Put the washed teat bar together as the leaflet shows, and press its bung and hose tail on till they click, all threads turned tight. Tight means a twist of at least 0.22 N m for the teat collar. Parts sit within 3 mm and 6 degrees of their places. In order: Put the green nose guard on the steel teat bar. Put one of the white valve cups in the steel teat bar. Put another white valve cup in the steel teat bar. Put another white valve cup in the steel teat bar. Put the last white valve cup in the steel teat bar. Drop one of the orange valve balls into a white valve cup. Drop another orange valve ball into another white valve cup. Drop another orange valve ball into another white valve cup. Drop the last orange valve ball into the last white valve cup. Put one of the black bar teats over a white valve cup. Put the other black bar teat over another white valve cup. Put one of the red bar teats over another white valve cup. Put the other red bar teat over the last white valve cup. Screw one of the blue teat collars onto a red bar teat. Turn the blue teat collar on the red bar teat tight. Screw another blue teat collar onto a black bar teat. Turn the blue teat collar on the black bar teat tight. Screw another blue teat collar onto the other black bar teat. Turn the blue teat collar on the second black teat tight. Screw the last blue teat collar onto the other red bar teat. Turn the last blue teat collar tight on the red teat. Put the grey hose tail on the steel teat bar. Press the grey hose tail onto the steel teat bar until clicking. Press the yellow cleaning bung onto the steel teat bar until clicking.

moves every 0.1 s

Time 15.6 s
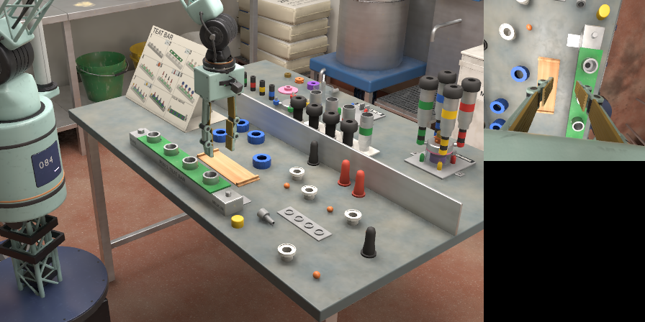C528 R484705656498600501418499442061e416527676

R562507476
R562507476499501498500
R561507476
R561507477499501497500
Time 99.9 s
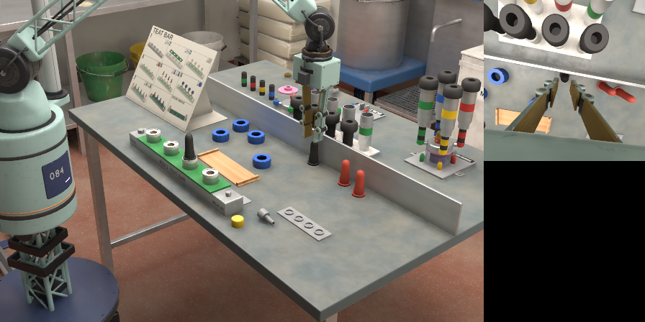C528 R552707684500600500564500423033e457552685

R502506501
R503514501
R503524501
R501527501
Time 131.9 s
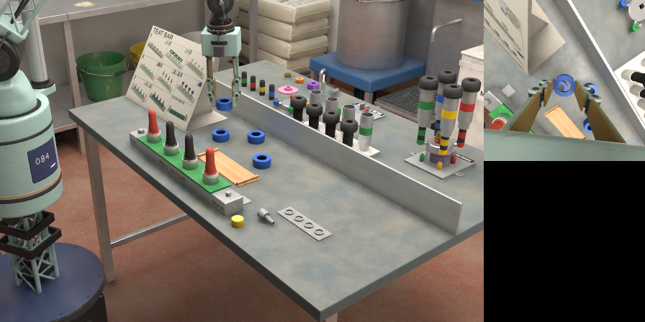C528 R480701738503600501600497493055e410524727

R457478471499464503500
R457480471499464503500
R457482472499464502500
R457482471498465502500
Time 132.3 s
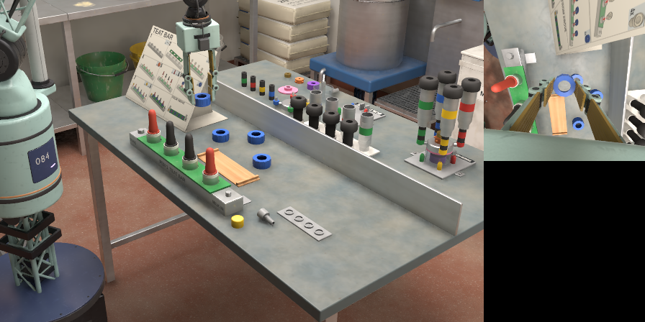C528 R462693726502600501589498545055e394513719

R456482470498465502500
R455482470498466502500
R452482468498467502500
R450483467498468502500
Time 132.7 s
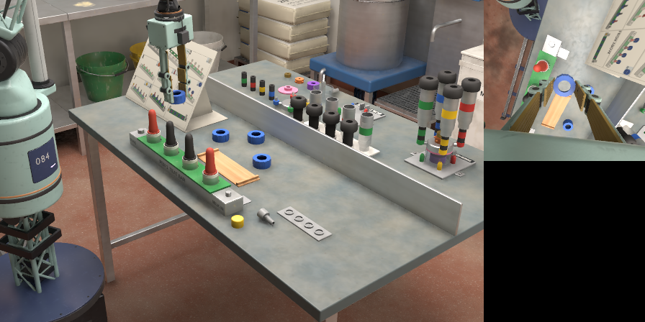C528 R442685712502600501556498583055e376503712

R452487468499474502500
R458494471499481503500
R471505480498488503500
R485514490498493503500
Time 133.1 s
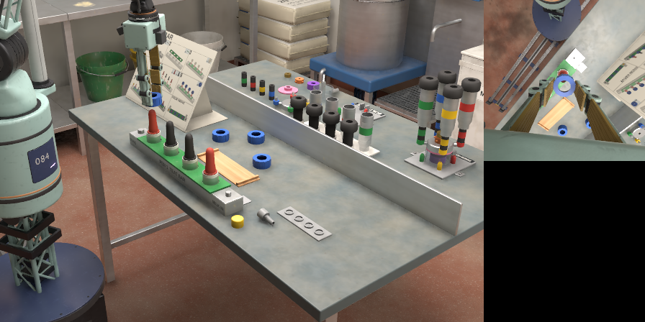C528 R427683702502600502533498594055e363498706

R496515497
R499510499
hold
hold
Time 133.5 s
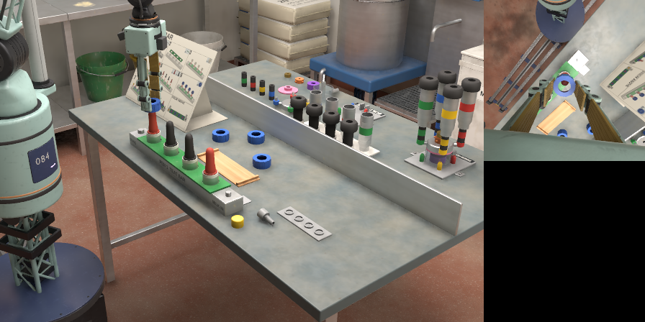C528 R426687702500600500532500595055e368500706

hold
R500505500
R500513500
R501525500
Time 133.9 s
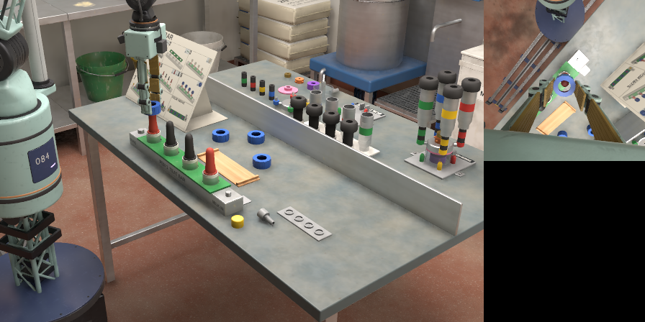C528 R426691702500600500532500595055e370501706

R500533500
R500536500
R500533500
R500526500
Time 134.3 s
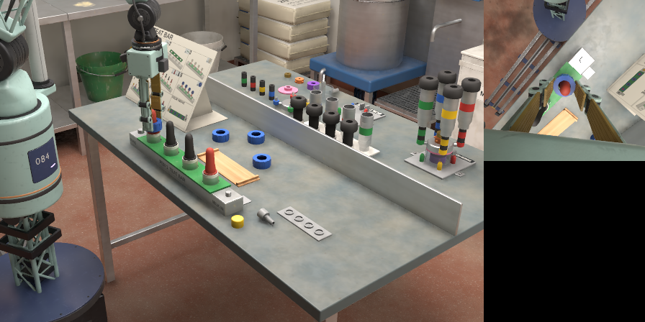C528 R426706702499600500532500595055e387509705

R500517500
R499509500
R500504500
R500503500
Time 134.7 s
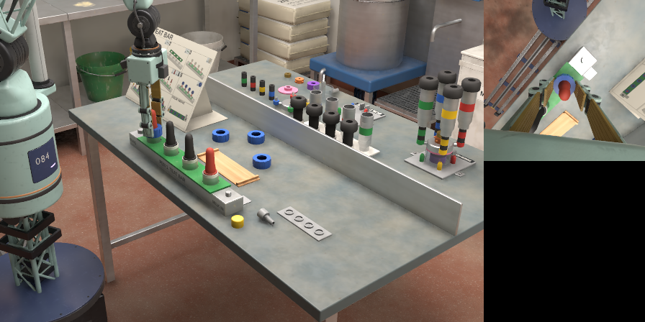C528 R426709702500600500532500595055e392512704

hold
R500503500
hold
hold
R500503500500517500500
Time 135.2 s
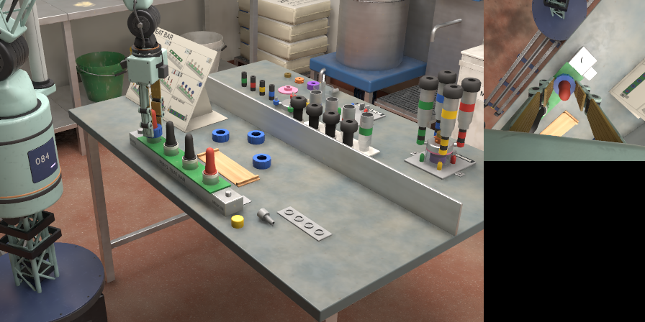C528 R426709702500600500534500594055e392512704

R500503500500534500500
R501503500500541500500
R501503500500541500500
R501503500500542500500
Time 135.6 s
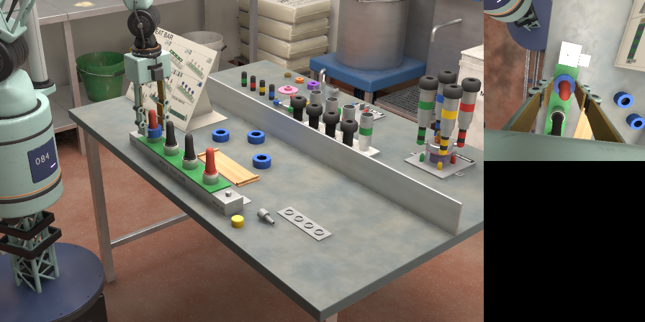C528 R426709702500600500582500558055e392512704

R501503500500542500500
R501503500500541500500
R501503500500541500500
R501503500500541500500
